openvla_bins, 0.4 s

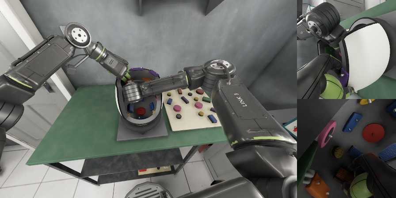R -57 -73 582, -6 -66 75, -2 75 66, 4, tips 16 40 121, 15 74 123, 7 45 63, -10 43 56, -22 42 51. L -126 -107 491, 8 12 99, -85 -50 13, 15, tips 14 -29 124, 22 -59 124, 5 -58 124, -10 -43 56, -22 -42 51. Base. Camera 510, 0 -74 -68

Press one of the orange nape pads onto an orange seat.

129 136 122 126 126 127 15 123 98 146 120 169 147 128 128 128 128 128 128 128 128 128 126 121 129 128 128 128 1 128 128 128 128 128 128 128 128 128 128 128 128 128 128 128 128 128 128
